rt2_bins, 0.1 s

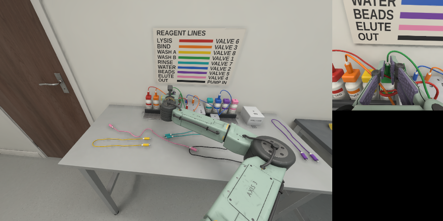R 925 43 1006, 99 0 -16, 0 -100 2, 13. Base. Head 6 36. Camera 244 9 1365, 81 8 -58, 10 -100 0

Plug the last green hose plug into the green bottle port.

0 128 128 128 128 128 128 255 128 128 128 128 128
